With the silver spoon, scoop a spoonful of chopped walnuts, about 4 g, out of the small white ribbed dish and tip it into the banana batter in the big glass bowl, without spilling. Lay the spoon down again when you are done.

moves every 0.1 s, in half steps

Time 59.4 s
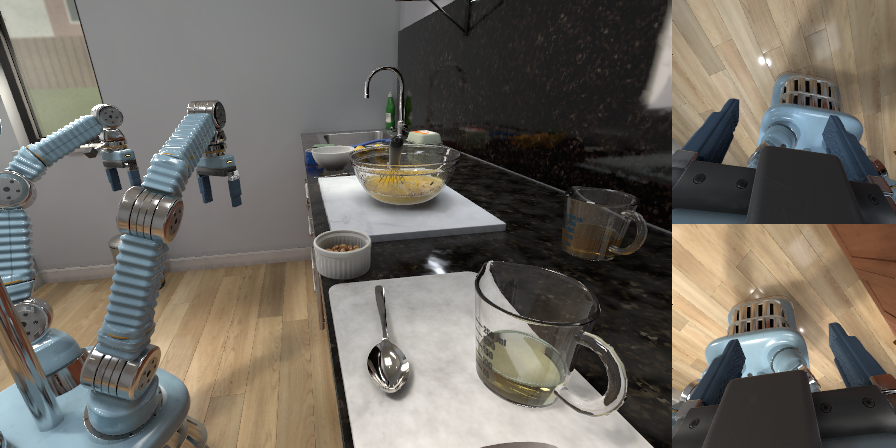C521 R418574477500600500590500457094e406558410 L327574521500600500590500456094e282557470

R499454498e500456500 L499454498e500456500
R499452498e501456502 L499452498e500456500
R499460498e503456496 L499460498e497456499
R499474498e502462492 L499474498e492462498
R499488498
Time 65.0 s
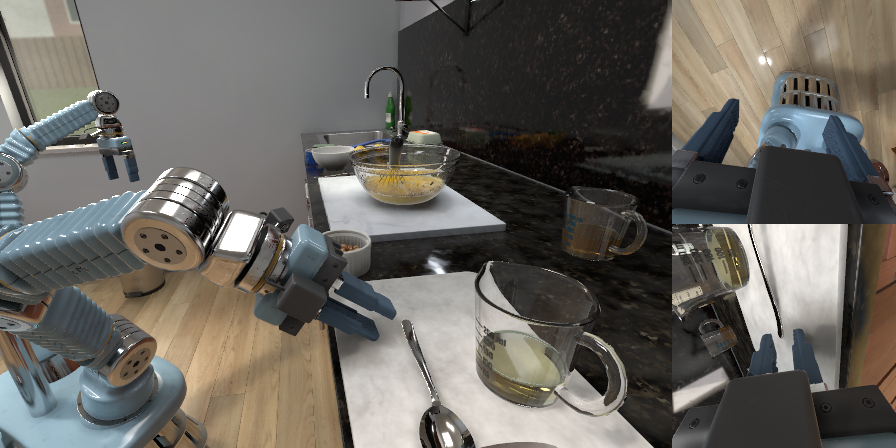C521 R510564329580559511441580491021e392557345 L327565521500600500590500456094e281546469

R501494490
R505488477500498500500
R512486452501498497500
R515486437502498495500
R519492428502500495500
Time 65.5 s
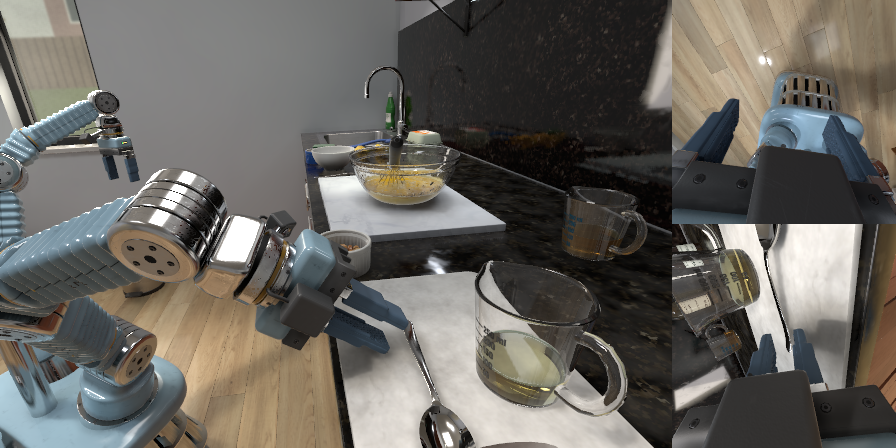C521 R512562321580558513442581491022e399561342 L327565521500600500590500456094e281546469

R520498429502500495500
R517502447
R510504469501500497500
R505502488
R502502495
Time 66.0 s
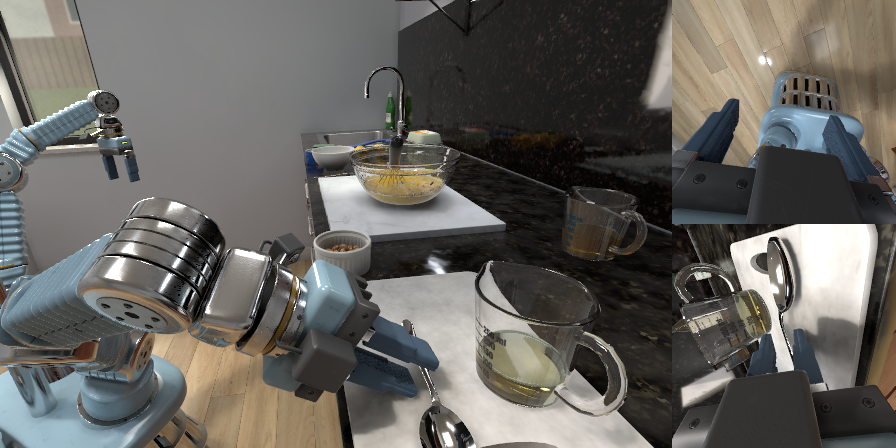C521 R516563310582556514444583491022e409569339 L327565521500600500590500456094e281546469

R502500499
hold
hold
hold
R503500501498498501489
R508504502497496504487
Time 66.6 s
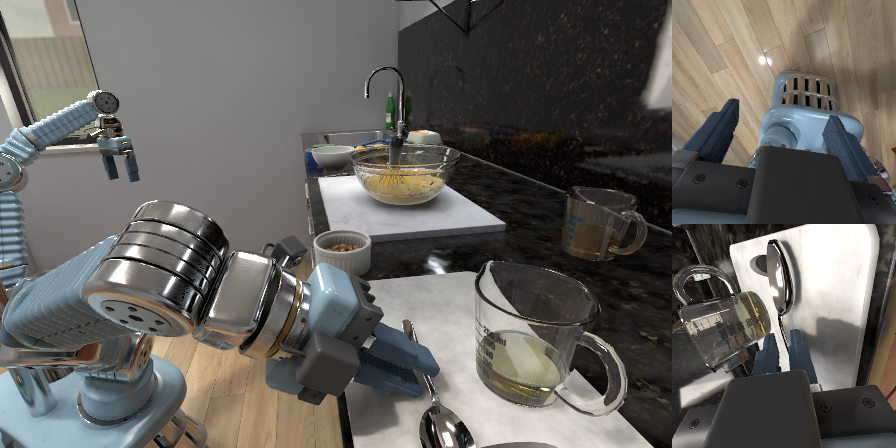C521 R517564310581557514444582490008e409569339 L327565521500600500590500456094e281546469

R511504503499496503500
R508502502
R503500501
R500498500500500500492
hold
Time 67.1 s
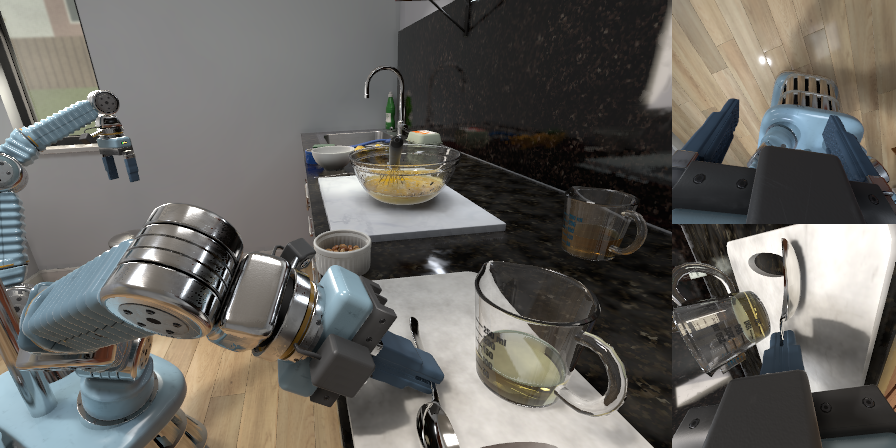C521 R519565311580558515443582489002e413571340 L327565521500600500590500456094e281546469

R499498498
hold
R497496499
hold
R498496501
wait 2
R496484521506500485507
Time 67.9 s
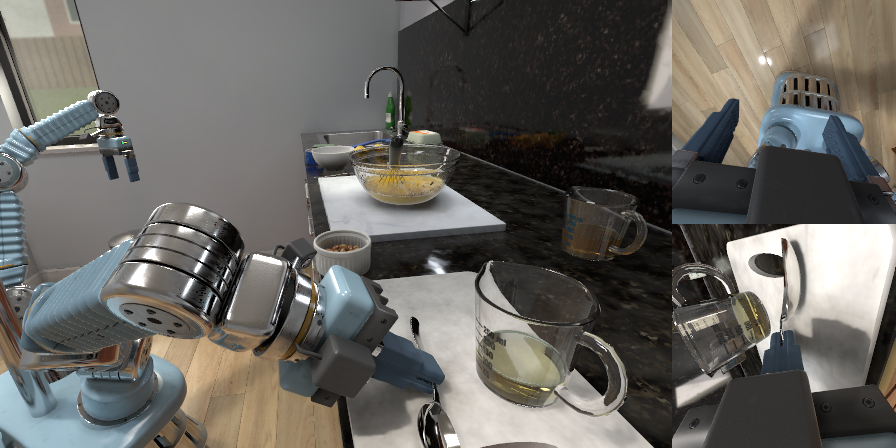C521 R519565311580558515443582489001e414571340 L327565521500600500590500456094e281546469

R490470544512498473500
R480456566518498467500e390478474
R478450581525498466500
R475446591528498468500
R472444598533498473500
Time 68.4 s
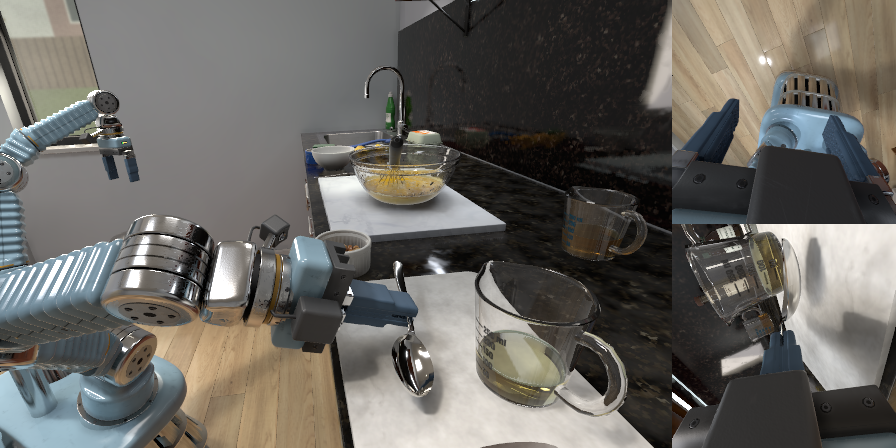C521 R516556327592533523466594504002e391566335 L327565521500600500590500456094e281546469

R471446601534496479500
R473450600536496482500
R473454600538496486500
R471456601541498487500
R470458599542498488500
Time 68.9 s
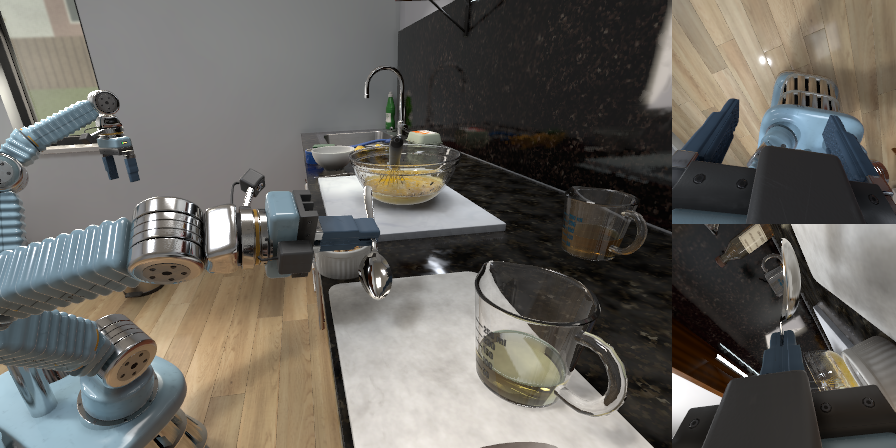C521 R509544352595510531479592533002e378563337 L327565521500600500590500456094e281546469

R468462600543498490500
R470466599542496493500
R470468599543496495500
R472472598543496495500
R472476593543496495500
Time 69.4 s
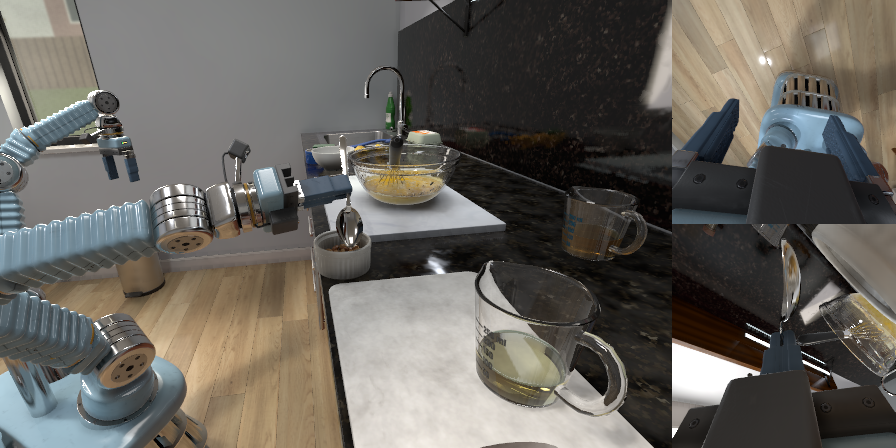C521 R502537377594492533484575564002e371559342 L327565521500600500590500456094e281546469

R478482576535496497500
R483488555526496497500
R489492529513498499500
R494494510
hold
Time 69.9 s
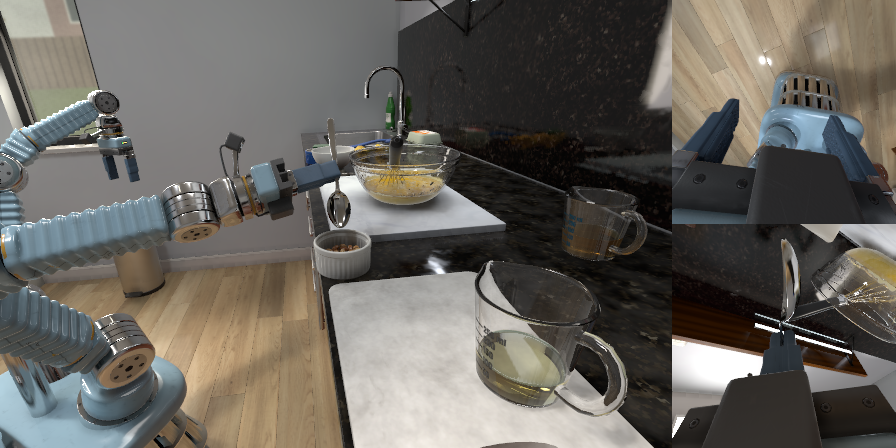C521 R499534390593484533483561577002e370558343 L327565521500600500590500456094e281546469

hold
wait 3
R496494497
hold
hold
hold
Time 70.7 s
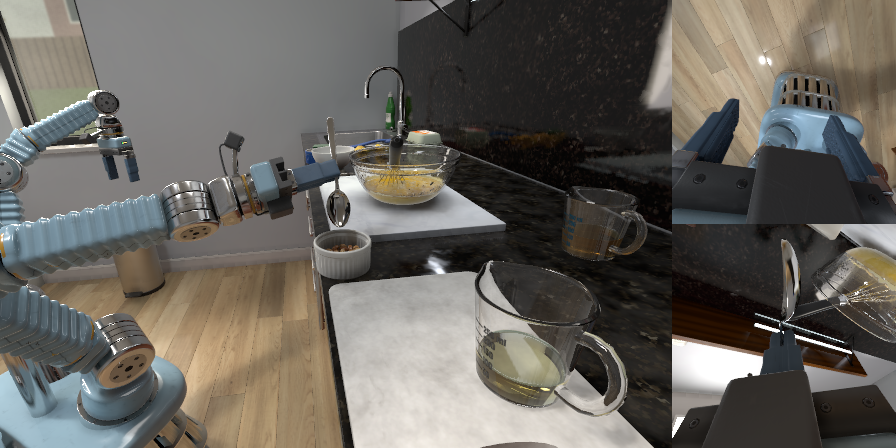C521 R499534390593484533483561577002e370558343 L327565521500600500590500456094e281546469

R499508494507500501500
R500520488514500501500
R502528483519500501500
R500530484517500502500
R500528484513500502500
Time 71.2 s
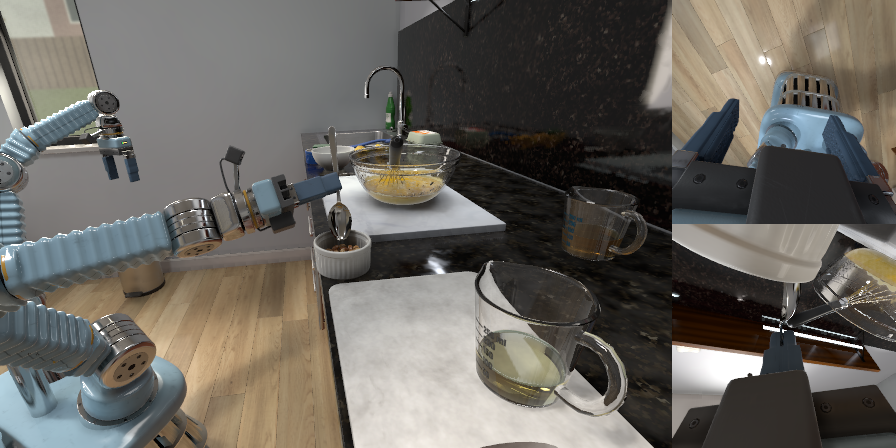C521 R499540387593482531483552583002e372563338 L327565521500600500590500456094e281546469

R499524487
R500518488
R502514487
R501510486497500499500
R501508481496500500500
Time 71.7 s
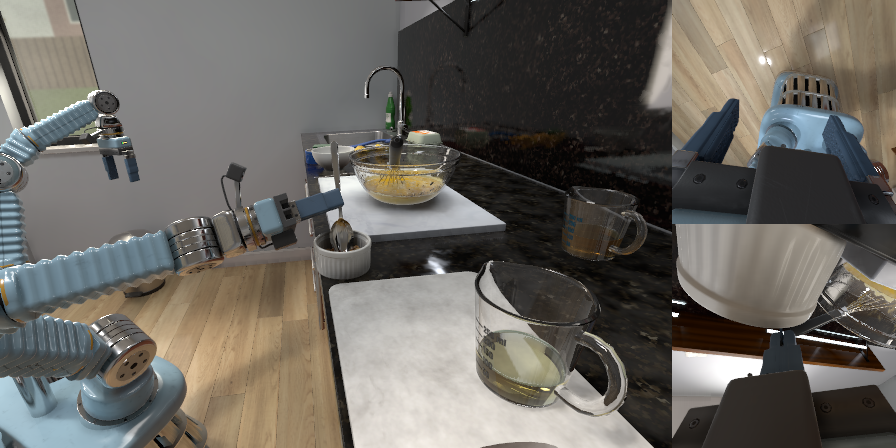C521 R500545384593481530482550585002e373567333 L327565521500600500590500456094e281546469

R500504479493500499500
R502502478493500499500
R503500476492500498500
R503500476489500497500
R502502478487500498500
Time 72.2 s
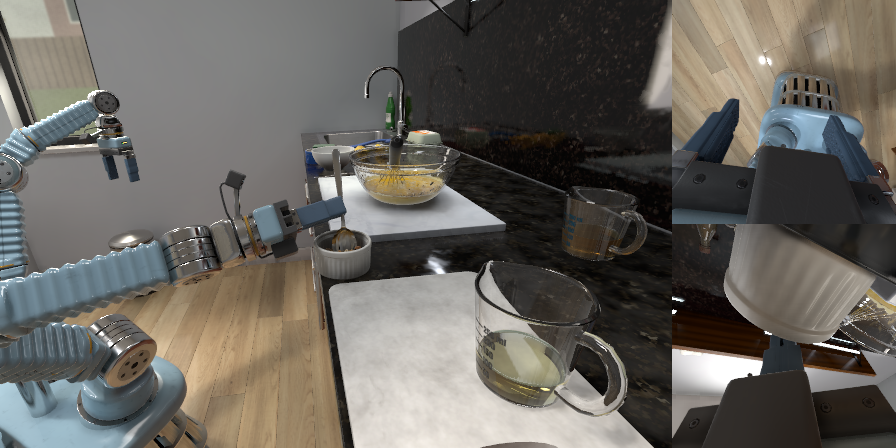C521 R501546378593482532483557581002e372570331 L327565521500600500590500456094e281546469

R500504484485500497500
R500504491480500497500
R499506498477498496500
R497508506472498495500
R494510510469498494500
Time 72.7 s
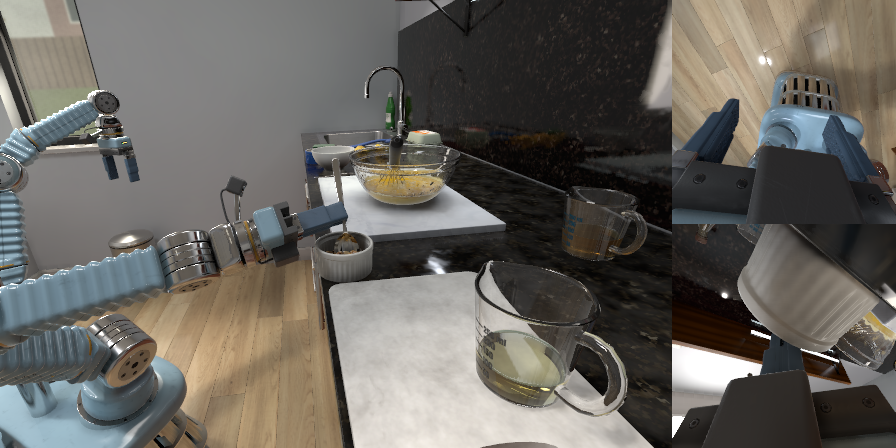C521 R501548377592486536484571569002e372571330 L327565521500600500590500456094e281546469

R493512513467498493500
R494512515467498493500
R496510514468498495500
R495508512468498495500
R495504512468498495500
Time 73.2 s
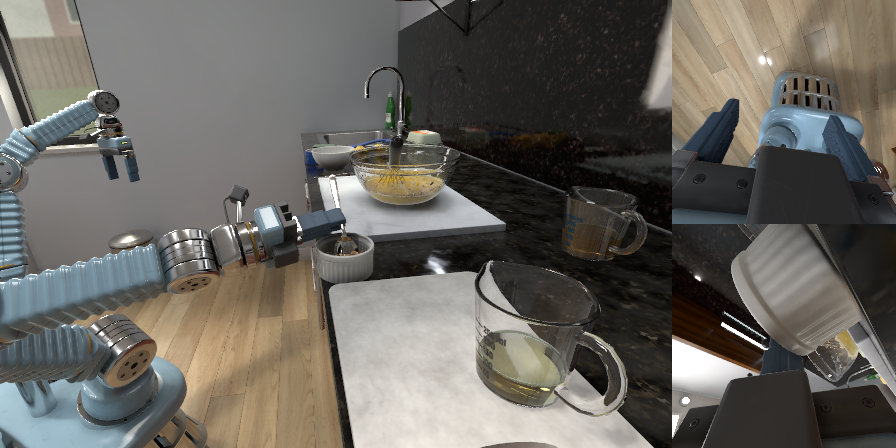C521 R500552380591492540487588546002e372569331 L327565521500600500590500456094e281546469

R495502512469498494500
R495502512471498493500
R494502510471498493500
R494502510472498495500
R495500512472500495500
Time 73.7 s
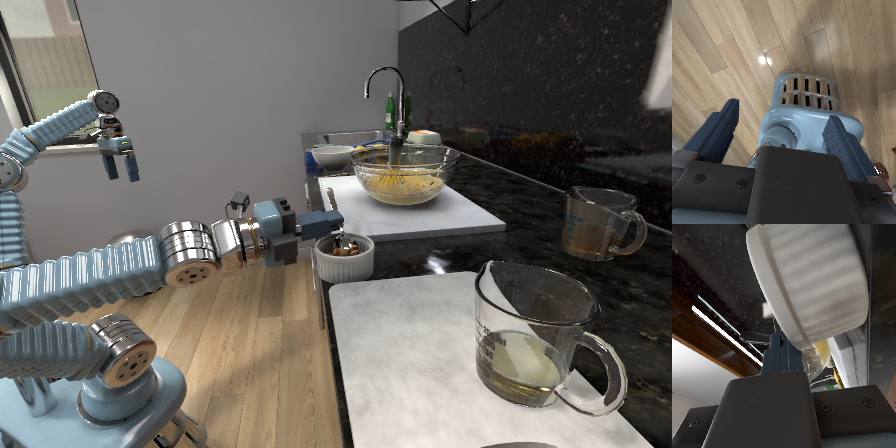C521 R499554383590499543491597521002e371567333 L327565521500600500590500456094e281546469

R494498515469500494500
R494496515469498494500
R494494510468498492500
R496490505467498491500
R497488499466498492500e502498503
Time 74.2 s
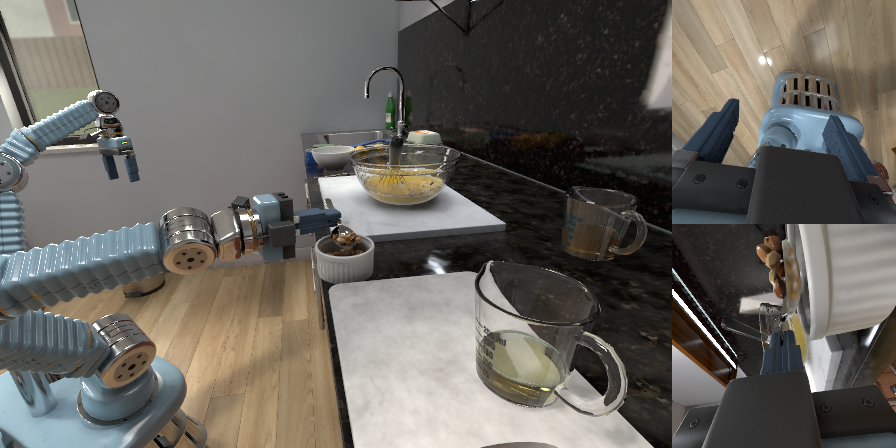C521 R498553386590505543497600494002e370564336 L327565521500600500590500456094e281546469

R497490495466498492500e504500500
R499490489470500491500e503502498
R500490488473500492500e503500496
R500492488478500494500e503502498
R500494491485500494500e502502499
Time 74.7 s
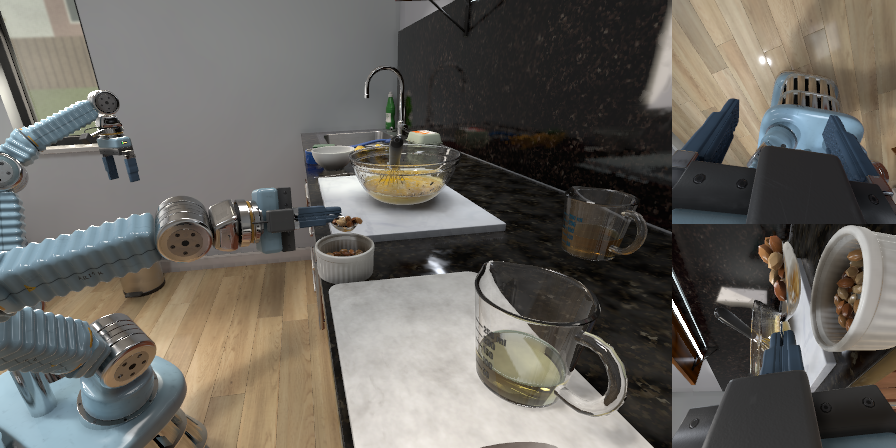C521 R498552384590510542504595468002e371564336 L327565521500600500590500456094e281546469

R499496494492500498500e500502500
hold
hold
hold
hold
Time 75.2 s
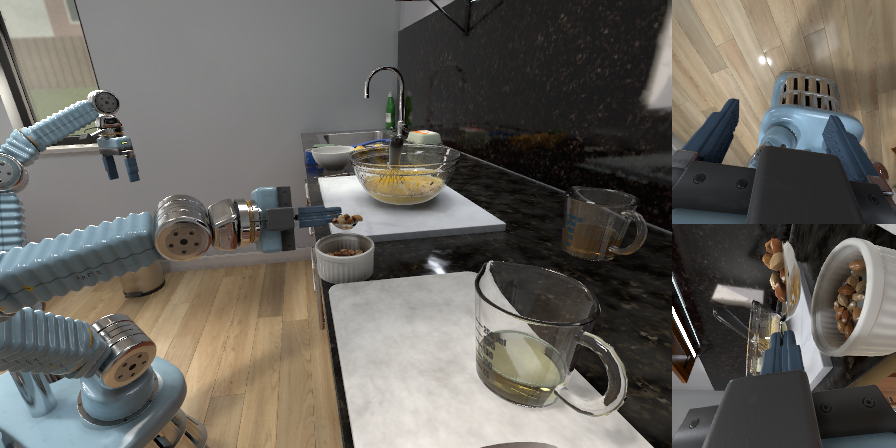C521 R499552383590511541505594465002e371564336 L327565521500600500590500456094e281546469

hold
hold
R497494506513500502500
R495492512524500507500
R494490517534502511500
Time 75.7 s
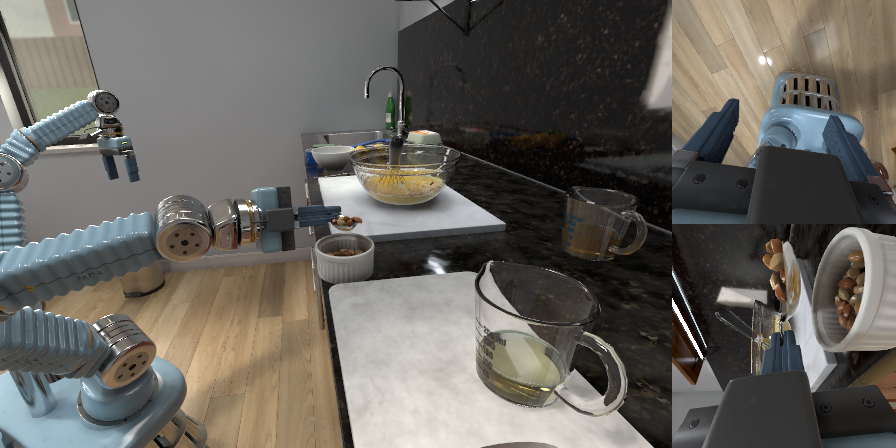C521 R498551384590510542502596473002e371564336 L327565521500600500590500456094e281546469

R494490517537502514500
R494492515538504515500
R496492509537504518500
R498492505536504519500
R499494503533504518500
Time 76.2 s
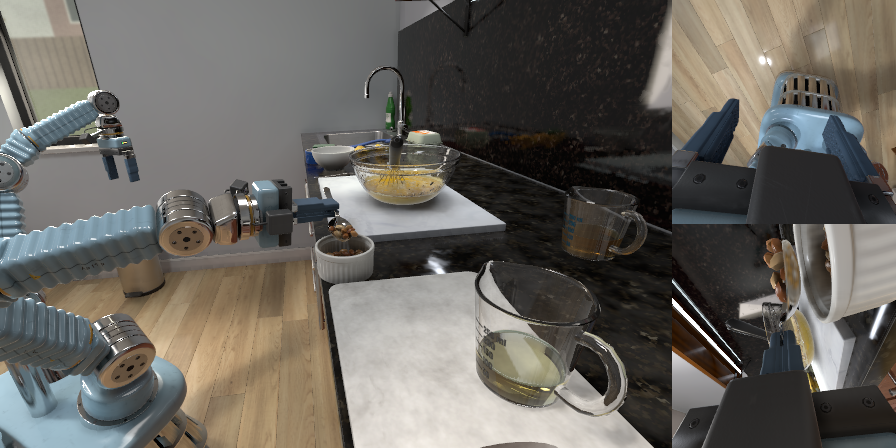C521 R498550388590509542488599505002e370561340 L327565521500600500590500456094e281546469

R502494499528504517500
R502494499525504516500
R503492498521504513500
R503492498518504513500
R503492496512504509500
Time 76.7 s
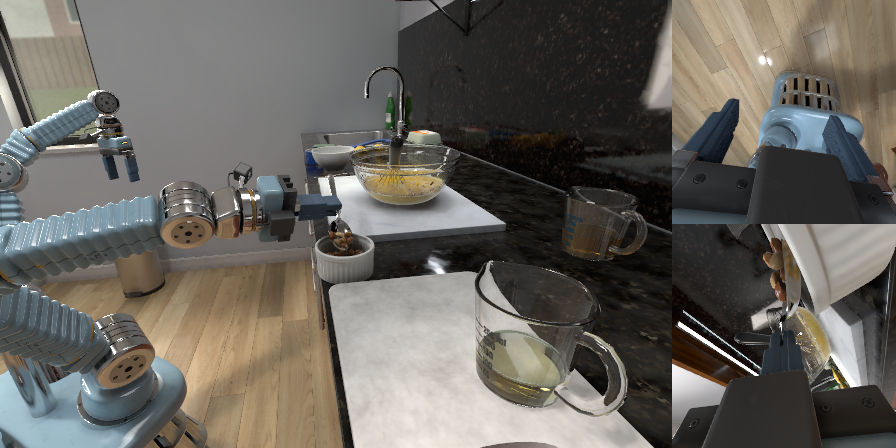C521 R499549388590512542475593526002e370558344 L327565521500600500590500456094e281546469

R500494496508502507500
R499496498505500504500
hold
hold
hold
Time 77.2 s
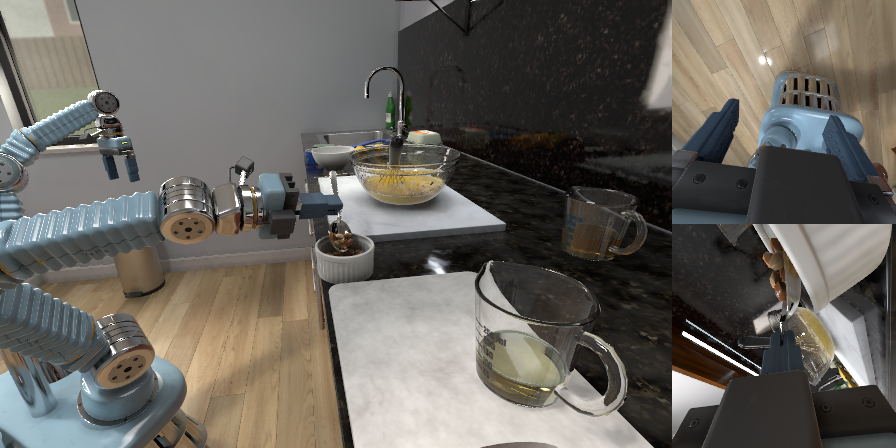C521 R499549387590514541472591530002e370557345 L327565521500600500590500456094e281546469

hold
hold
R496500500489498492500
R494504501479496487500
R492508502471496482500
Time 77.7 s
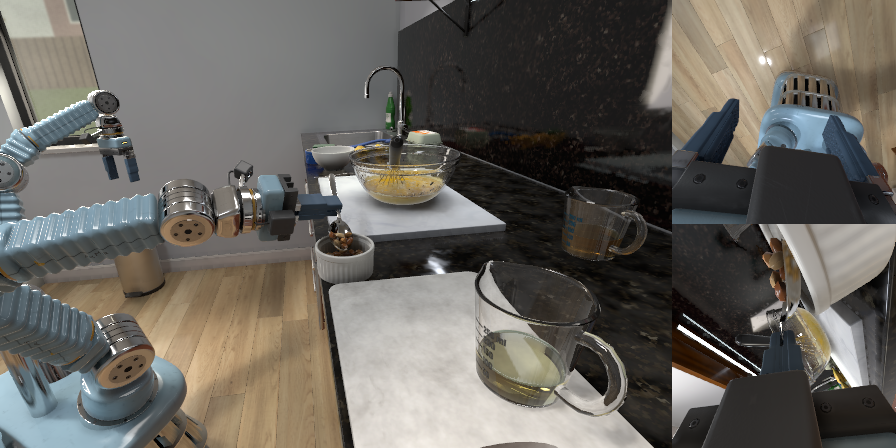C521 R499549388590513542476594523002e370558344 L327565521500600500590500456094e281546469

R490510503468494479500
R490510506465494478500
R490506508465494478500
R495494516473494481500
R498480526481494483500
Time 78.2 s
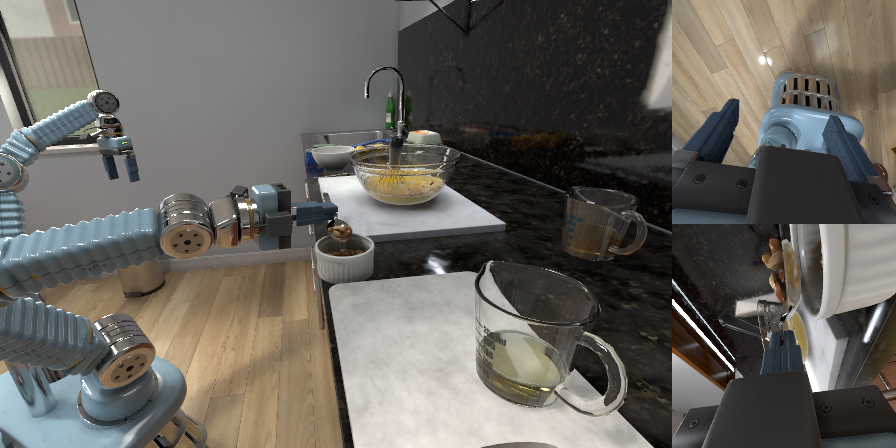C521 R497551390590508543493600495002e369561340 L327565521500600500590500456094e281546469

R504466541489494488500
R508454552492494490500
R510446563494494494500
R512444567495494496500
R514446570495492496500
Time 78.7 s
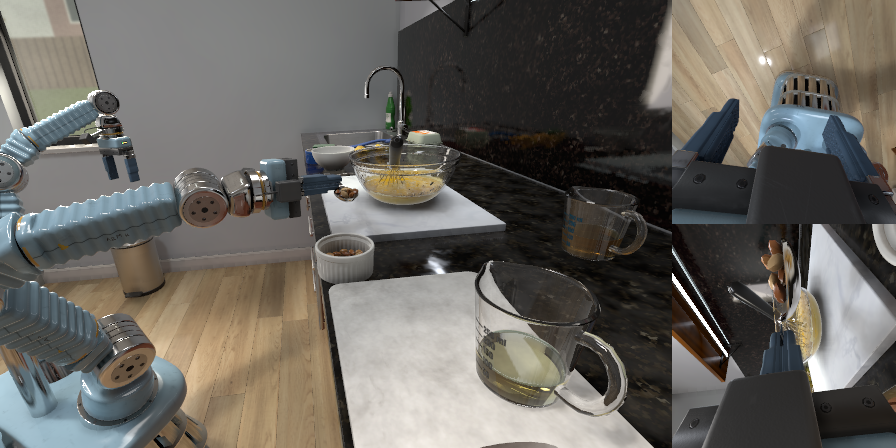C521 R499541403588506547500599488002e375555347 L327565521500600500590500456094e281546469

R518448574496492497500
R522448577496492497500
R525452578496492497500
R526456577497494499500
R530462575497494499500e554482548
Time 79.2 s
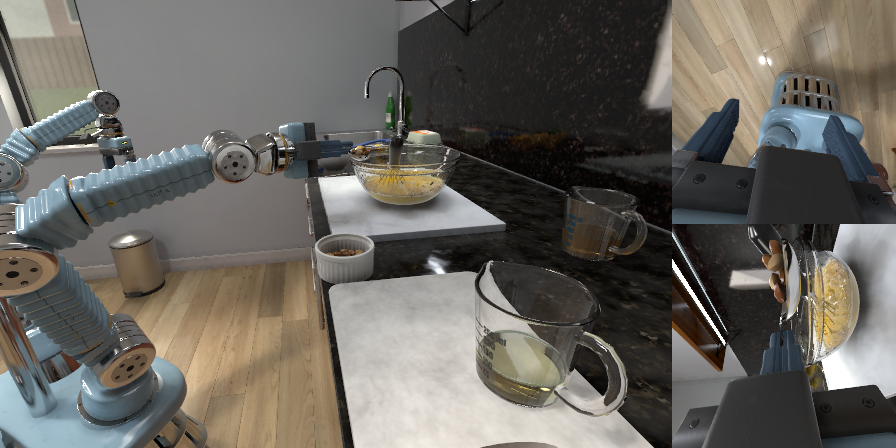C521 R506530423585507553502599484002e387549358 L327565521500600500590500456094e281546469

R534466575497496499500e559486552
R540470576498496501500e560490558
R542474573
R549478571501498502500
R552482569502498503500
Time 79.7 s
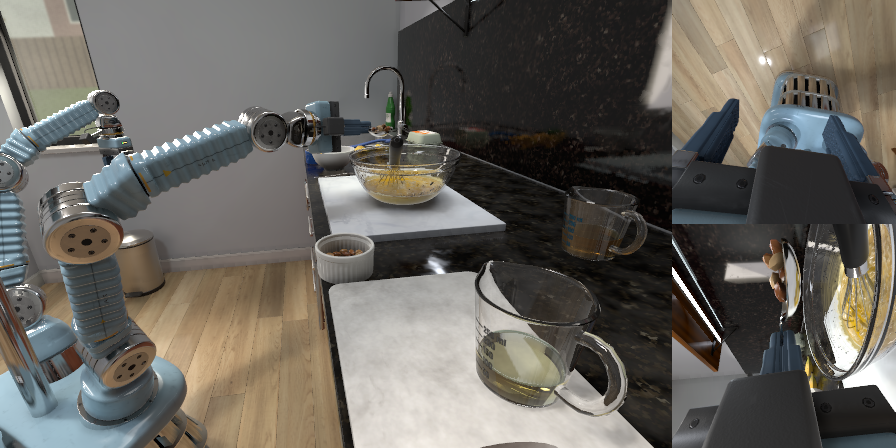C521 R517523442583509555501598483002e402546374 L327565521500600500590500456094e281546469

R556484567503500505500
R555486563508502507500
R556486560512502509500
R551486552517502511500
R546486546520504512500
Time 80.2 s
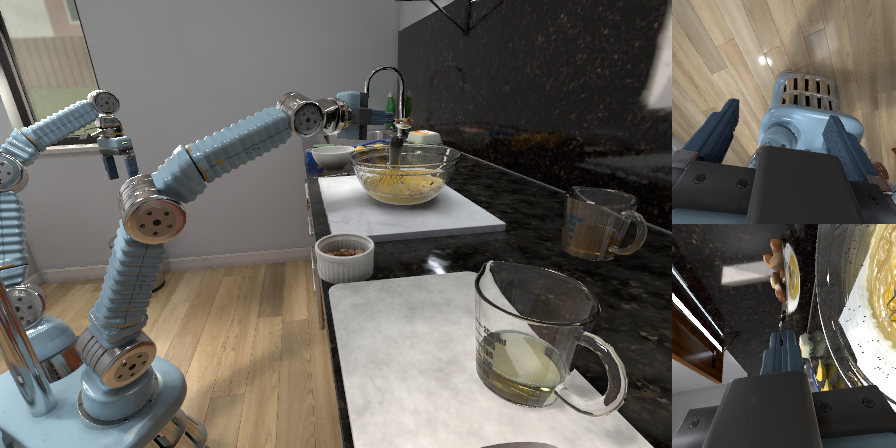C521 R531521458582512556493599490002e417550396 L327565521500600500590500456094e281546469

R535486531519504510500
R523490521516502507500
R510492510509502504500
hold
hold
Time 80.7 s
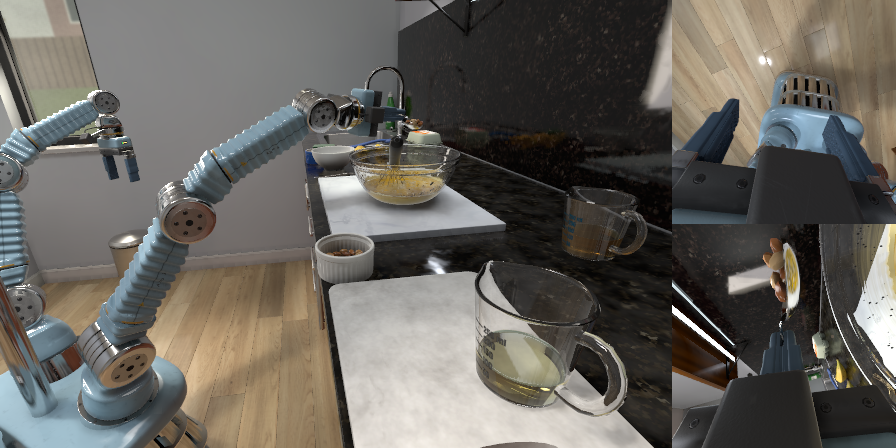C521 R537520464583511555486599501002e425555405 L327565521500600500590500456094e281546469

hold
hold
hold
R503496498516500509500
R511496499531502519500
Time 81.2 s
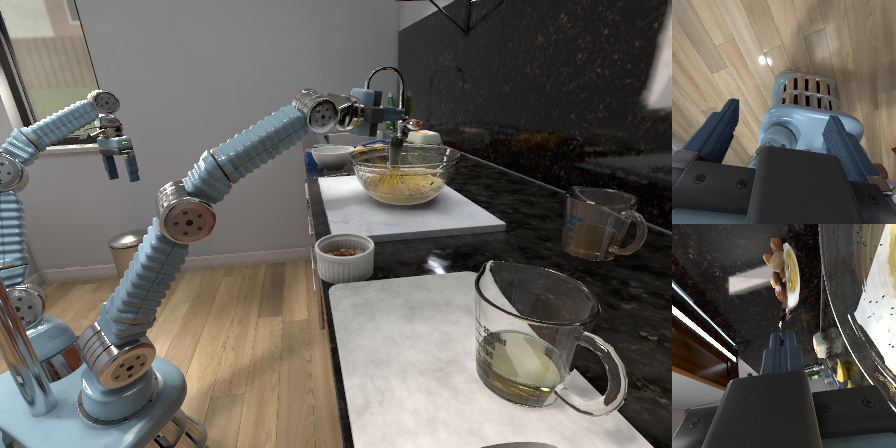C521 R537520463583511555484599505002e425555406 L327565521500600500590500456094e281546469

R514500497539504522500
R512502493541504521500
R508504486539504522500
R510508485538504523500
R510510485537506521500
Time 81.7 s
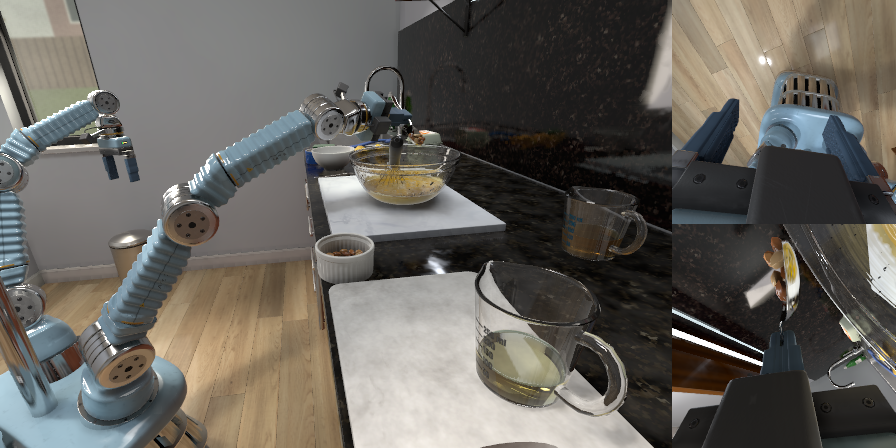C521 R541522462583508556466586538002e427556405 L327565521500600500590500456094e281546469

R511512483536506519500
R508508482535506517500
R510508481536508519500
R512508480535508517500
R510506476534508516500
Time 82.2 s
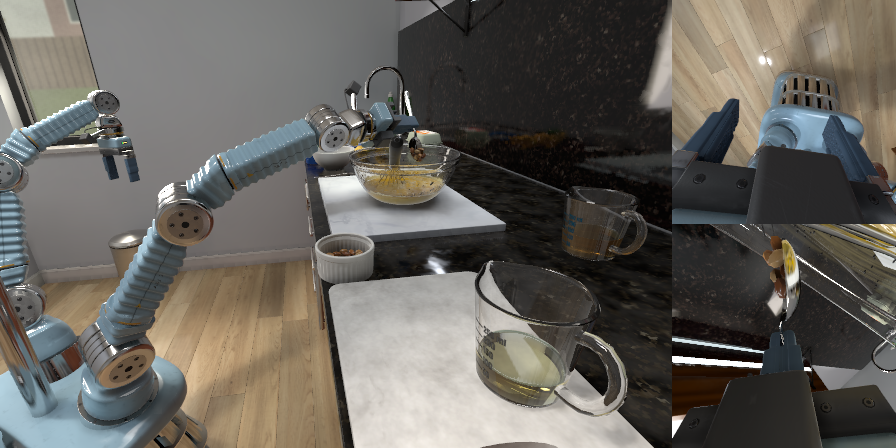C521 R544525458585505553457564564002e425555403 L327565521500600500590500456094e281546469

R511502474536508515500
R509496475535508513500
R508492477530508513500
R507488480526508511500
R505488484521506509500
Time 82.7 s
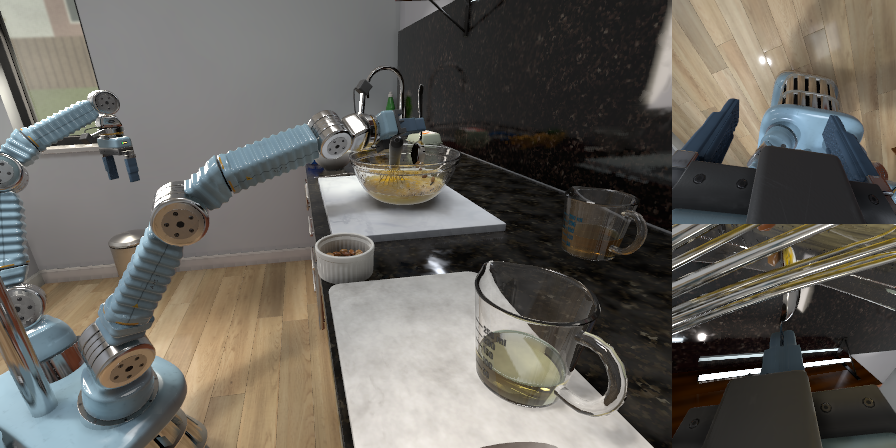C521 R547525452588501548456538581002e424554402 L327565521500600500590500456094e281546469

R504490486515504506500
R501490493508502502500
hold
hold
hold
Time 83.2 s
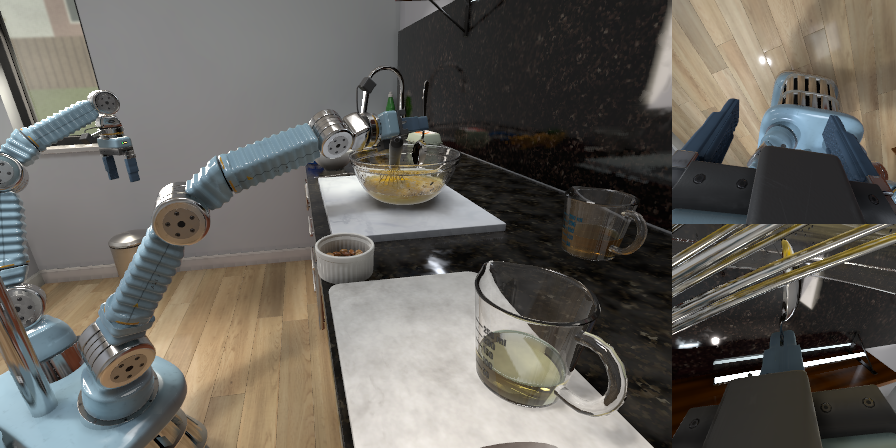C521 R548524450589500546456531585002e425554402 L327565521500600500590500456094e281546469

R496496497
hold
hold
hold
hold
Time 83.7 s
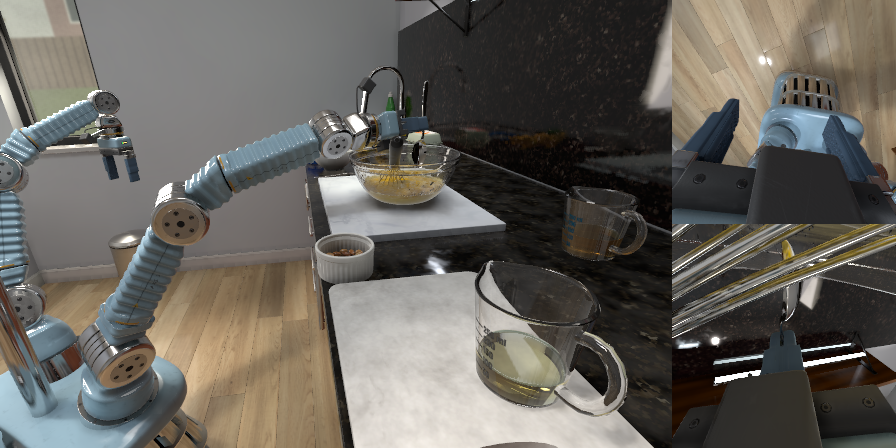C521 R548524450589500546456531584002e425554402 L327565521500600500590500456094e281546469

hold
hold
hold
hold
hold
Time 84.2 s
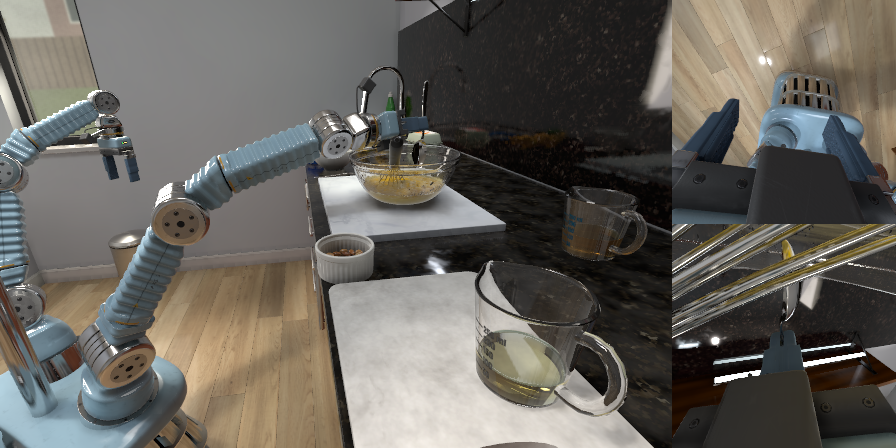C521 R548524450589500546456531584002e425554402 L327565521500600500590500456094e281546469

hold
hold
hold
hold
hold
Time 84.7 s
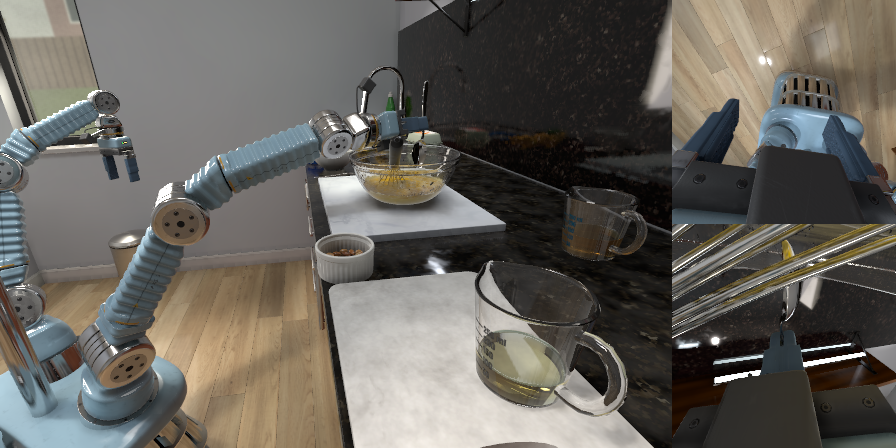C521 R548524450589500546456531584002e425554402 L327565521500600500590500456094e281546469

hold
hold
hold
hold
hold
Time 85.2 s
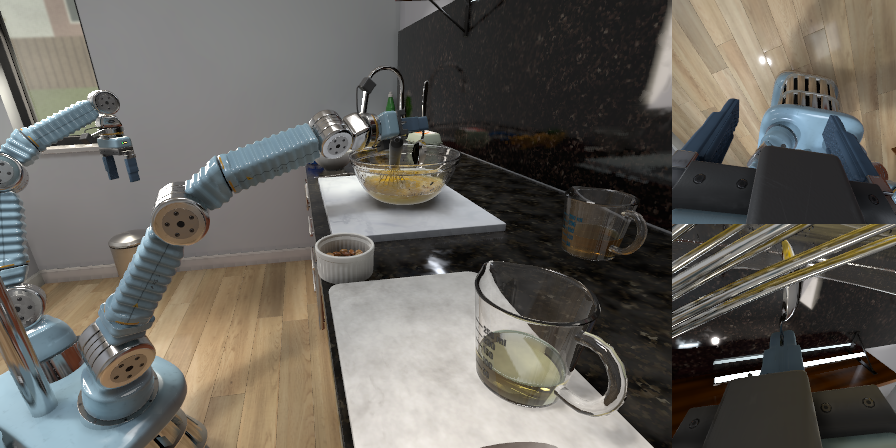C521 R548524450589500546456531584002e425554402 L327565521500600500590500456094e281546469

hold
hold
hold
hold
hold
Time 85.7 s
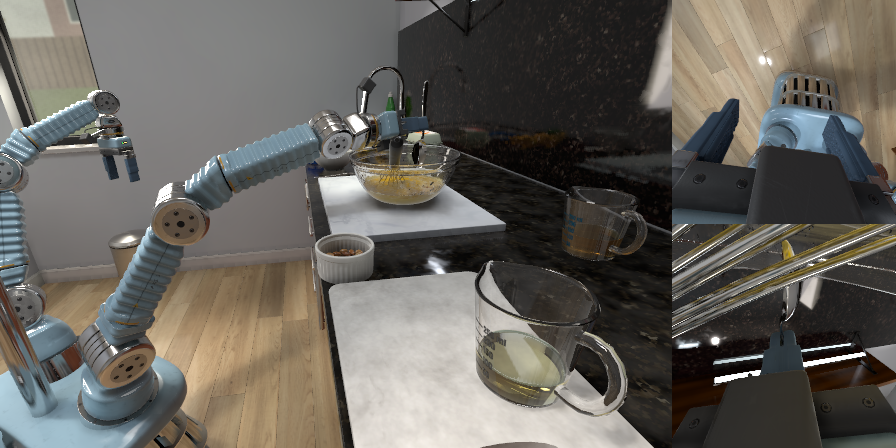C521 R548524450589500546456531584002e425554402 L327565521500600500590500456094e281546469

R496488497499500498500
R490456485492502490500
R483420469483504482500
R470398450472506474500
R463398434460510469500
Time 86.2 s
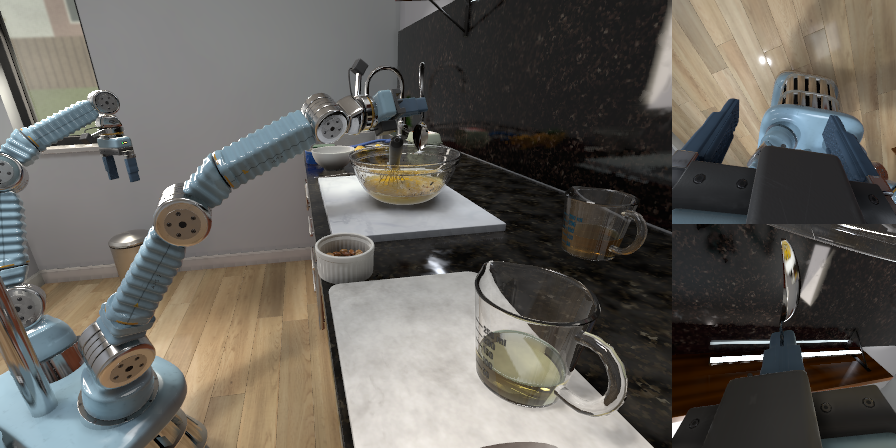C521 R545512445590496544462545581002e426555402 L327565521500600500590500456094e281546469

R455422415450512468500
R449450400444514469500
R444480387442516473500
R443502381441516480500
R444520373440516487500
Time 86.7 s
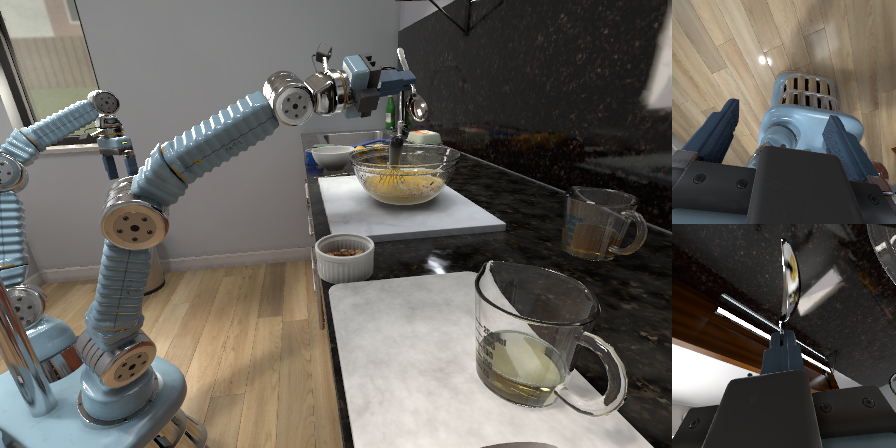C521 R533502419593492536487584553002e411548384 L327565521500600500590500456094e281546469

R448528369444514494500
R451536367450514500500
R457544368456512506500
R462554370463510511500
R467562370470510516500
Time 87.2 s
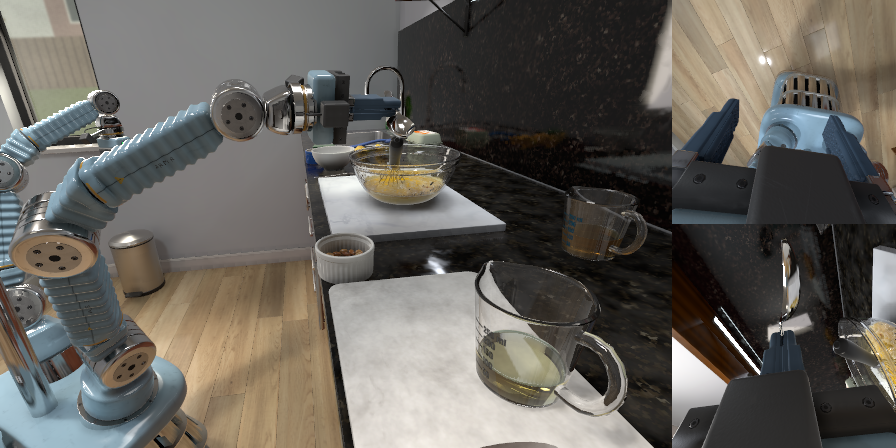C521 R522513386596506526490598514002e396548363 L327565521500600500590500456094e281546469

R472568371474510519500
R475572372478508522500
R479578375483508523500
R481582378486508524500
R484584381489508525500e497522461
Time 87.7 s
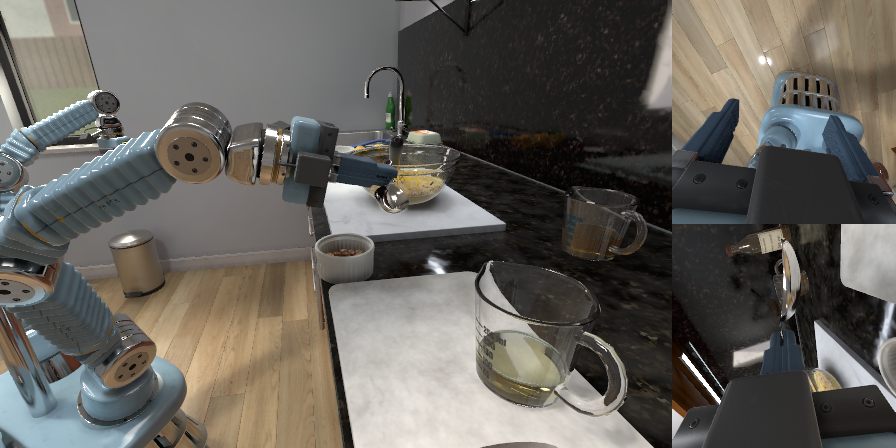C521 R516532354595527516473596498002e390553352 L327565521500600500590500456094e281546469

R487586381491508525500
R489588385493508524500
R490586391493510524500
R495578409495508523500
R498568430497506520500
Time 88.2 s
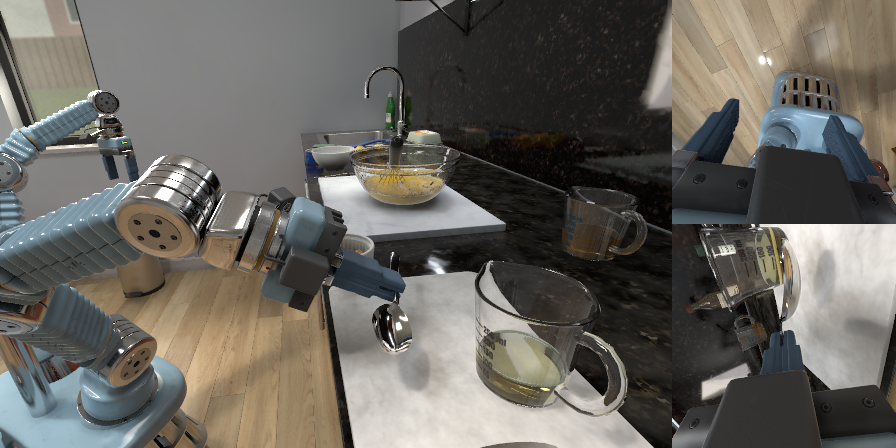C521 R514555327588548508453588494002e392558344 L327565521500600500590500456094e281546469

R502550458499504514500
R502534478499502510500
R502516495
R501506497499500503500
R499500498
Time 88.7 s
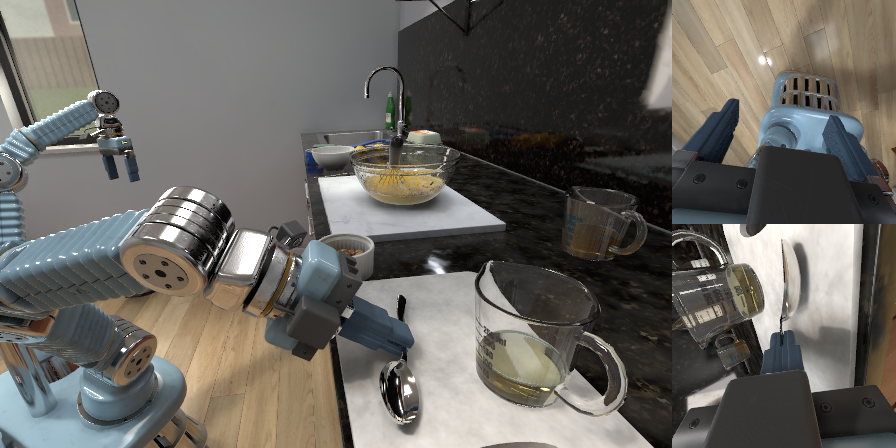C521 R515564321583555507446584494002e396560343 L327565521500600500590500456094e281546469

hold
hold
hold
hold
hold
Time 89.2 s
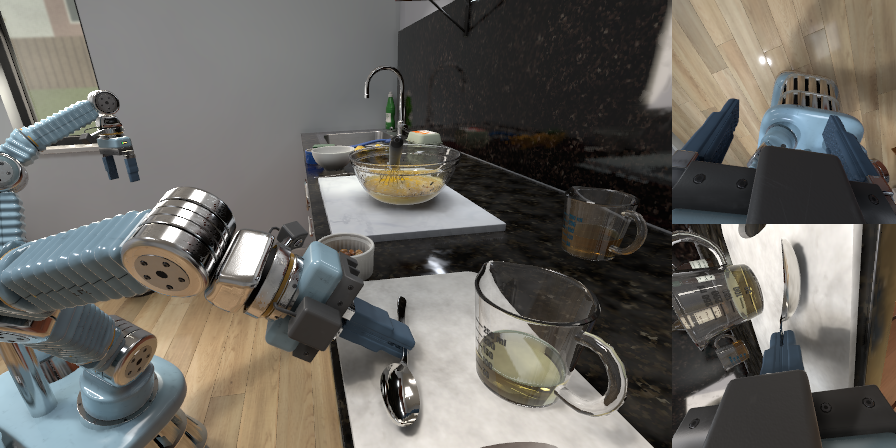C521 R515564321583555507445584494002e396560343 L327565521500600500590500456094e281546469

R497496502
hold
hold
hold
R496492500500500500510
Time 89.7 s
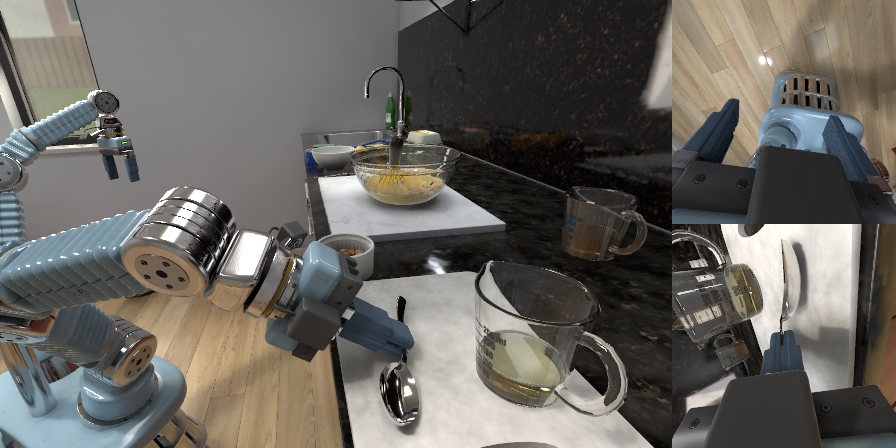C521 R515564321583555507445584494002e396560343 L327565521500600500590500456094e281546469

R491490500500500500514
R486488499
R481486499500500500510
R471478498
R462466498499500498515
